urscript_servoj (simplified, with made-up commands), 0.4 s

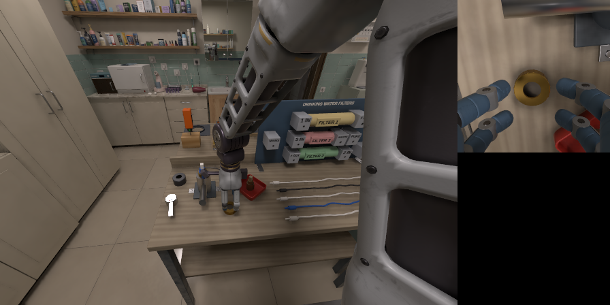R joints -21 14 130 0 36 25, 674 143 55, 0 0 -100, 100 -6 0, 46, tips 18 -31 146, 18 31 146, -18 31 147, -18 -31 146. Torso joints 343. Camera 322 181 493, 82 -8 -56, -10 -100 0
servoj([-0.3674, 0.2421, 2.2638, 0.0035, 0.6346, 0.4278])
rq_move(162)
set_thumb([0.018, -0.031, 0.146])
set_index([0.018, 0.031, 0.146])
set_middle([-0.018, 0.031, 0.147])
set_ring([-0.018, -0.031, 0.146])
set_torso([0.343])

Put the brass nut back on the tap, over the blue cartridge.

servoj([-0.3704, 0.2788, 2.2872, 0.0046, 0.5749, 0.4298])
set_middle([-0.018, 0.031, 0.146])
set_ring([-0.018, -0.030, 0.146])
